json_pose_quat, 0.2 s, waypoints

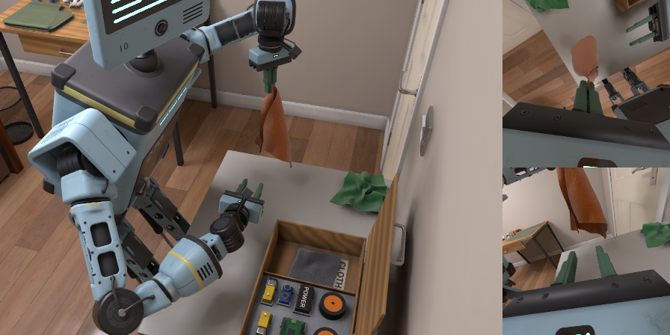R 367 -3 157, 2 99 -15, 100 -3 -7, 36. L 362 198 355, 1 -9 -100, -65 -76 6, 2. Base. Camera 642 -878 1096, -22 69 -69, 96 29 -2
{"right": {"position": [0.367, -0.003, 0.157], "rotation": [0.475, -0.560, -0.510, -0.448], "gripper": 0.036}, "left": {"position": [0.362, 0.198, 0.355], "rotation": [0.041, 0.938, -0.343, 0.021], "gripper": 0.002}, "base": [0.000, 0.000, 0.000]}

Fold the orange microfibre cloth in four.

{"right": {"position": [0.366, 0.002, 0.145], "rotation": [0.486, -0.522, -0.509, -0.482]}, "left": {"position": [0.361, 0.198, 0.355], "gripper": 0.000}}
